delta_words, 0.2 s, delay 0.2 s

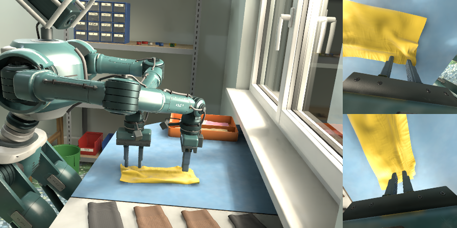R 74 470 1017, -5 100 1, -3 -2 100, 14. L -101 482 1042, 0 100 0, -100 0 0, 34. Base. Camera 1242, 2 28 96, 100 -6 0

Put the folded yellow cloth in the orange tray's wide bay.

R right 6 up 42 near 35 cw 7 open 16 L right 20 up 43 away 3 open 8 B500500500
